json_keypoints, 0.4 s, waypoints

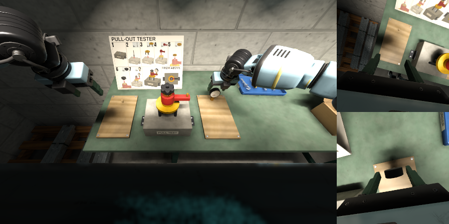R 619 -261 101, 35 0 -94, 0 -100 0, 69. L 429 276 253, 33 3 -94, 8 -100 0, 68. Base. Head 0 53. Camera 128 0 541, 60 0 -80, 0 -100 0
{"right": {"points": [576.6, -260.8, 213.0, 618.8, -216.2, 100.5, 619.1, -305.7, 100.8]}, "left": {"points": [389.7, 273.0, 366.2, 432.8, 232.3, 253.0, 426.0, 319.8, 253.0]}, "base": [0.0, 0.0, 0.000], "head": [0.000, 0.926]}

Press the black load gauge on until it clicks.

{"right": {"points": [575.7, -261.7, 183.5, 618.7, -216.5, 71.7, 619.0, -305.9, 71.4]}, "left": {"points": [389.5, 272.9, 366.2, 432.6, 232.1, 253.0, 425.8, 319.7, 253.0]}}
